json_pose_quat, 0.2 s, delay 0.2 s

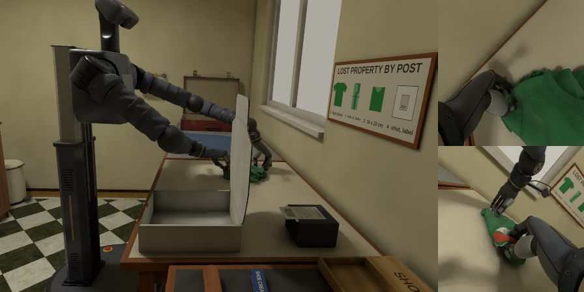R 544 79 33, 53 4 -85, 84 6 53, 1, tips 17 43 123, 21 59 126, 4 58 126, -13 52 122, -28 54 109. L 705 146 20, -19 0 -98, -98 2 19, 16, tips 16 -34 123, 21 -63 124, 4 -67 125, -12 -64 122, -28 -66 110. Base. Camera 495 -1186 442, 0 97 -23, 100 1 5
{"right": {"position": [0.544, 0.079, 0.033], "rotation": [0.189, 0.657, 0.701, 0.202], "gripper": 0.001, "thumb": [0.017, 0.043, 0.123], "index": [0.021, 0.059, 0.126], "middle": [0.004, 0.058, 0.126], "ring": [-0.013, 0.052, 0.122], "little": [-0.028, 0.054, 0.109]}, "left": {"position": [0.705, 0.146, 0.020], "rotation": [0.068, 0.698, -0.709, -0.070], "gripper": 0.016, "thumb": [0.016, -0.034, 0.123], "index": [0.021, -0.063, 0.124], "middle": [0.004, -0.067, 0.125], "ring": [-0.012, -0.064, 0.122], "little": [-0.028, -0.066, 0.110]}, "base": [0.000, 0.000, 0.000]}

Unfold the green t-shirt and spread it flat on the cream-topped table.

{"right": {"position": [0.544, 0.080, 0.033], "gripper": 0.000, "thumb": [0.018, 0.067, 0.110], "index": [0.020, 0.041, 0.118], "middle": [0.004, 0.048, 0.122]}, "left": {"position": [0.702, 0.147, 0.019], "rotation": [0.085, 0.696, -0.707, -0.088], "gripper": 0.007, "thumb": [0.016, -0.042, 0.121], "index": [0.021, -0.058, 0.124], "middle": [0.004, -0.062, 0.125], "ring": [-0.012, -0.059, 0.122], "little": [-0.027, -0.061, 0.110]}}
